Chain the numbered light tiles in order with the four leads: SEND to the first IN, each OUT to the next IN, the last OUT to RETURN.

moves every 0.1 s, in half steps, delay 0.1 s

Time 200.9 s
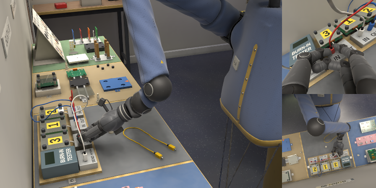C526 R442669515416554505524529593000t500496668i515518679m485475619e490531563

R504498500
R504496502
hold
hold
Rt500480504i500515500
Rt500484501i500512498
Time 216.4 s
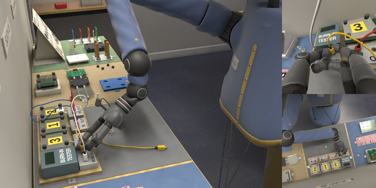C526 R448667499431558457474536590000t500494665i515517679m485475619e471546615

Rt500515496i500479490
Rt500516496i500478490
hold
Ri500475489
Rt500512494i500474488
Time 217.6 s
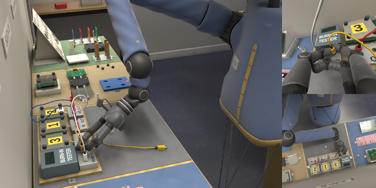C526 R448668499428553456471535589000t500498667i515519680m485475619e471547614

R504524498
hold
hold
hold
R502504500
R502496500
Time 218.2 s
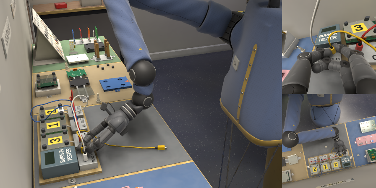C526 R448670499425548455470535589000t500498667i515519679m485475619e470550609

hold
hold
hold
Rt500478506i500515500
Rt500483502i500511497
Rt500485500i500511497
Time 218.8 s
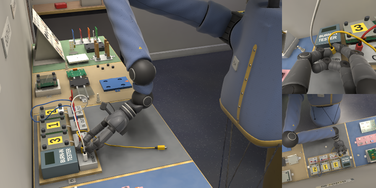C526 R448669499425549455470535589000t500498667i515519679m485475619e470549609

Rt500485499i500510499
R502496496t500486498i500503501
Rt500488498i500500502
Rt500496498
Rt500506499i500497501
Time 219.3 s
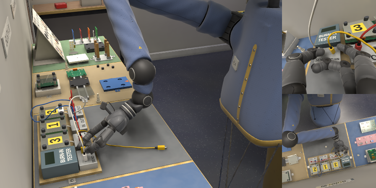C526 R449669499425549455470535589006t500475665i515533678m485475619e470549610

R502498496i500498500
hold
hold
hold
R519480513
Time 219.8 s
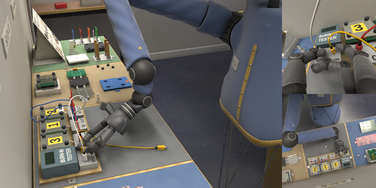C526 R448669499425549455470535589000t500481664i515530679m485475619e470549609

R537458526500500498500
R551434527505502486500i500501500e533428518
R559424523512506473500e545410525
R561432518518510463500e536430536
R557448511521512453500
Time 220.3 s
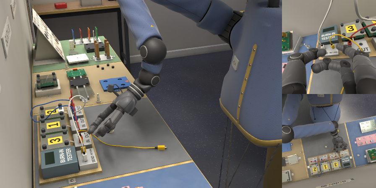C526 R460656505432561460477534591000t500481664i515531679m485475619e477534613

R560466509523514449500
R568478508525516447500
R574488508527516445500
R576494508527516445500e505492482
R574500508527518447500
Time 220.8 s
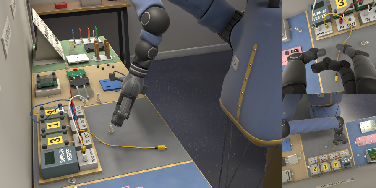C526 R478650509465592485503518598000t500481664i515531679m485475619e483523616

R572504508529518448500
R570510508531518448500
R570516508533518450500
R568528508535518452500e486534429
R562538508535516452500e489538421
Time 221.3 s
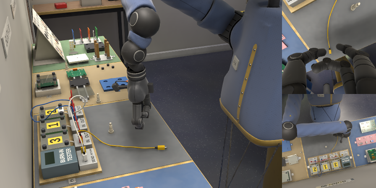C526 R496653513506599511520488597000t500481664i515531679m485475619e481528605

R552544503533516456500e493534417
R538548502530514462500e497532418
R528546502522510473500e492540435
R522542501513506483500
R514526503507502490500
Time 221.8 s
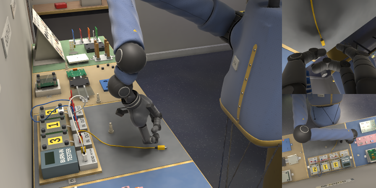C526 R509664515543584534522454586000t500481664i515531679m485475619e479536585

hold
hold
hold
R500512494500510502500
R499524490502520502500
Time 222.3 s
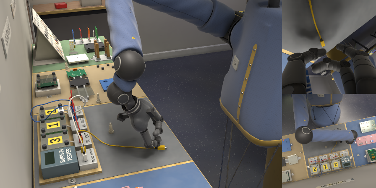C526 R511668516547581536521451585000t500481664i515531679m485475619e478540583

R499528490500522500500
R499526490500520500500
R502526494500514500500
R504524496
R502518498
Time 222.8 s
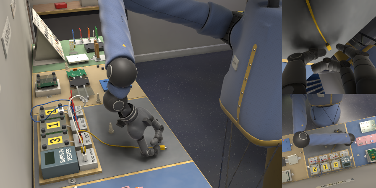C526 R511676513552581527535450579000t500481664i515531679m485475619e471551589

R502512498
hold
hold
Rt500495503i500490500
Rt500500505i500481498
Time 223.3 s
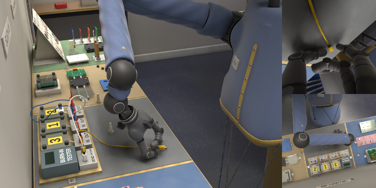C526 R511678513551582526536452580000t500483663i515531679m485475619e471553590

Rt500514505i500481497
Ri500481495
hold
Ri500479492
hold
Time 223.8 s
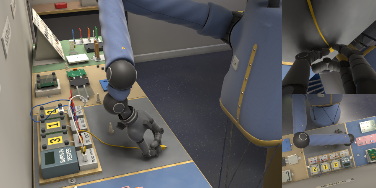C526 R510678513551582527536451580000t500491670i515517678m485475619e471553590

hold
Rt500507498
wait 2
R504494502
R504484502
R504470500
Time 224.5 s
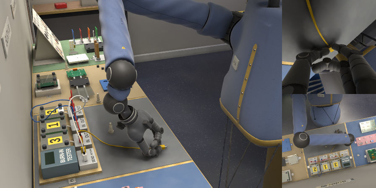C526 R510677513551581527536451579000t500490672i515515678m485475619e471553589

R504462498
R502474498
R502490498
hold
hold
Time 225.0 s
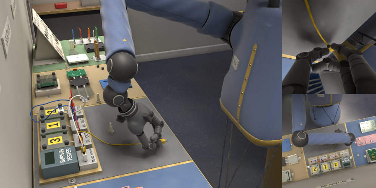C526 R511671513552581527536451579000t500490672i515515678m485475619e472549591

R500470498496498506500
R496436500487494513500
R492404500479490525500e530416562
R488384499472488532500e543400581
R486376499470486534500e551398587
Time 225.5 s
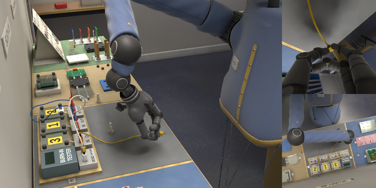C526 R509663513545586523536459584000t500490672i515515678m485475619e476538599

R482376499470486536500e555406585
R480378497472486536500e559414584
R474386500474484537500e561424584
R453414515474484539500e551446591
R432450532476486541500
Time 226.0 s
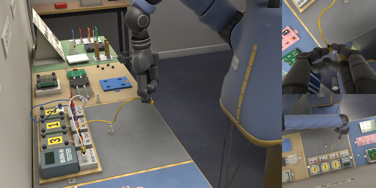C526 R503630513510599500532497595000t500490672i515515678m485475619e492512622

R427510546478486541500
R429562550477486543500
R431588548479486545500
R433592544479486545500e466570566
R430588538481488545500
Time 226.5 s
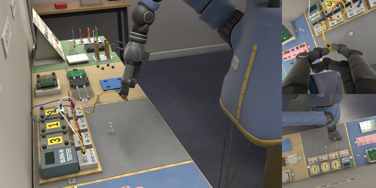C526 R481632524470592474510530595000t500490672i515515678m485475619e493516646

R422582532483488547500
R411574519485490547500
R403562506485492545500e451628557
R408550499488492539500e462628560
R418542495490494533500e472624561
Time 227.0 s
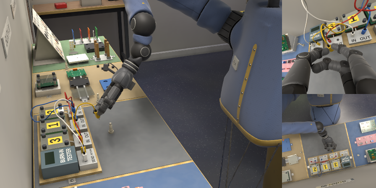C526 R457651530440567457484543589000t500490672i515515678m485475619e482542661

R440538495493498524500
R460536496
R482524497
R496510498500500502500
hold
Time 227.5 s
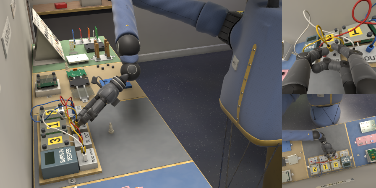C526 R442659529431554452475544586000t500490672i515515678m485475619e477563669

hold
hold
hold
R502498496
hold
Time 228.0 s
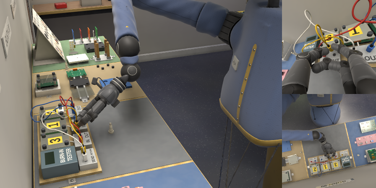C526 R441660529430554452474544586000t500490672i515515678m485475619e477563669

R502498496
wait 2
R504498498
R504500498
R506510500
R510522501500500498500
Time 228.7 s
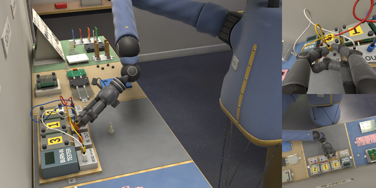C526 R442661529430554452474544586000t500490672i515515678m485475619e476564669

R508522500
R504516498
R504510498
R504508498
R502510498
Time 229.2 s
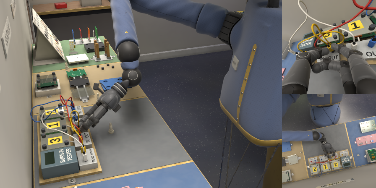C526 R443666529431554452475544586000t500490672i515515678m485475619e475568669

R502510498
R502508498
R502508498
hold
hold
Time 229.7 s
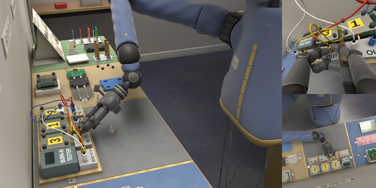C526 R443668529431554452475544586000t500489672i515514678m485475619e475571670

hold
hold
Rt500483501i500513499
Rt500485499i500511498
Rt500485499i500511498
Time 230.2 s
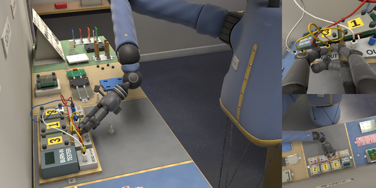C526 R443669529431554452475544586000t500482673i515516676m485475619e475571670

Rt500497497i500516501
Rt500506497i500510502
Rt500509498i500506503
R502498498
Rt500504500i500499501
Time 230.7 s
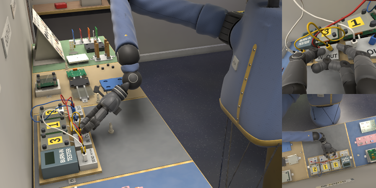C526 R443669529431554452475544586001t500480669i515532678m485475619e475571670

hold
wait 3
R502496500
Re504496506
hold
Rt500502497
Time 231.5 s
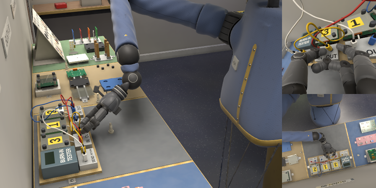C526 R443669530431554452475544586000t500483670i515531678m485475619e475570670

Rt500502496
R502496496502500502500t500502497
R501494488508500508500t500500501
R497492480511502515500t500499503
R497494484509502511500t500498503
R500496492504500504500
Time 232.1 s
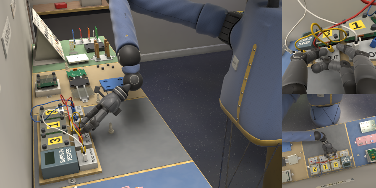C526 R442668528428552455472538588000t500484668i515531678m485475619e473568662

Rt500499501
hold
Rt500511500i500490500
Ri500482498
Ri500482498
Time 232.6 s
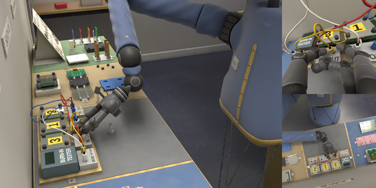C526 R442668527427552455472537589000t500484670i515529678m485475619e472567661

Rt500505499i500481496
Rt500509494i500480494
Ri500480493
Rt500509494
R504496498t500508493i500481492
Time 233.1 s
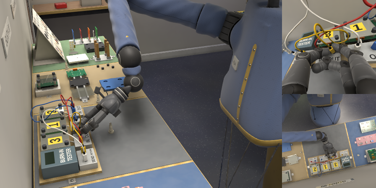C526 R441668527427552456472537589000t500493668i515517679m485475619e472567661

Rt500508493
Rt500509493
hold
hold
hold
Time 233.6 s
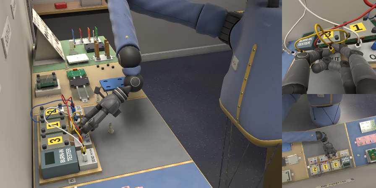C526 R441668527427552455472537589000t500494666i515517679m485475619e472567661

hold
Rt500517494i500479490
Rt500518493i500478490
hold
Rt500515492i500474489
Ri500473488
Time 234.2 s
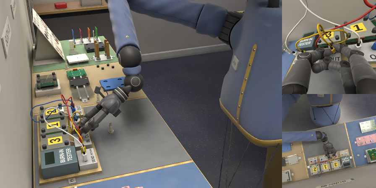C526 R442667527427551455472537589000t500498667i515520680m485475619e472567661

hold
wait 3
R500504498507500490500
R498510496511500483500
R500514498509502486500
R502520500
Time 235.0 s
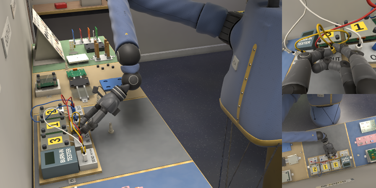C526 R441668526430557457473535590000t500498667i515520679m485475619e472564658

hold
R502512502502500498500
hold
hold
R504502500
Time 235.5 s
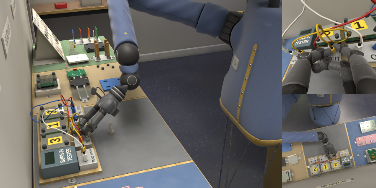C526 R441669526431559458474534590000t500498667i515520679m485475619e472563657

R504496500
R504496500
hold
hold
Rt500478505i500513500
Rt500482503i500512498
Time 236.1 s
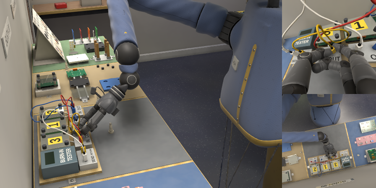C526 R441669526431560458475534591000t500498667i515520679m485475619e472563657

Rt500485500i500511497
Rt500485499i500509498
Rt500486498i500502501
Rt500488498i500499502
Rt500495498i500497502
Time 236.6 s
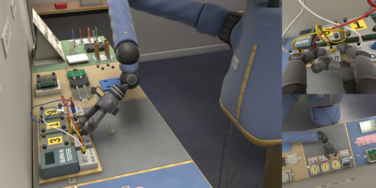C526 R441669527431560458475534591003t500478666i515533677m485475619e472562657

Rt500505499
Rt500508500i500498500
hold
hold
Ri500500499
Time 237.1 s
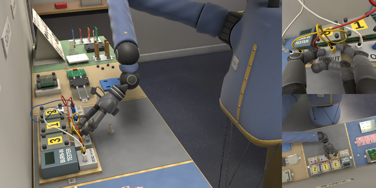C526 R441669526431560458475534591000t500481664i515530679m485475619e472563657

R506494500
R518482507i500501500
R531468512i500501500
R546464495500506500500e500466466
R554464473500512500500e490448399
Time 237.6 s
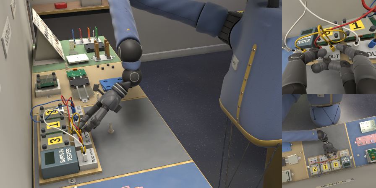C526 R444666528431560458475534591000t500482664i515530678m485475619e473559658

R548470461500516500500e494432359
R538480458500518500500
R532486460500520502500
R528488462500520502500
R527490457500520502500
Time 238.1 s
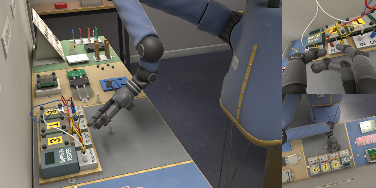C526 R455659520426559467487536593000t500482664i515530678m485475619e473543623

R523494451500522502500
R521498447500522504500e533476348
R519500445500522504500e543478352
R515502443498524504500e554476357
R509508440498524504500e562478361
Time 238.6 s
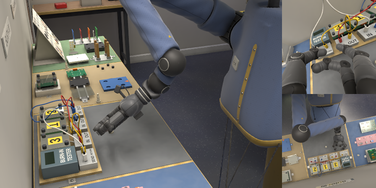C526 R460658508420557481504537593000t500482664i515530678m485475619e481534583

R506510438498524504500e566486368
R496516438498522504500e573490374
R487524441498520504500e573494388
R480524459e540508432
R477518479500502502500
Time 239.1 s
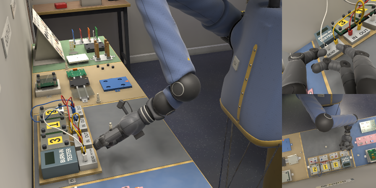C526 R460662493416554496521539590000t500482664i515530678m485475619e500529547

R482510495
hold
hold
hold
hold
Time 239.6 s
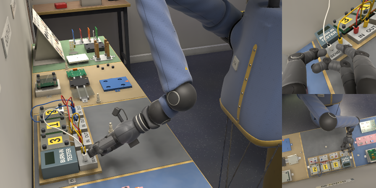C526 R455666489415553498523540589000t500482664i515530678m485475619e501531544

hold
hold
R502500502
hold
R502498500
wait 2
R492502498500500498500
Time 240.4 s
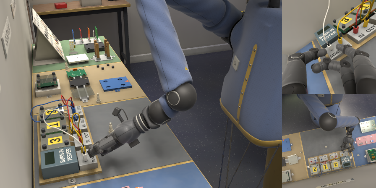C526 R455666489415553498523540589000t500482664i515530678m485475619e501531544

R480506495502500498500
R476508497502500498500
R480508497502500498500
R490502497
R498498498500500498500
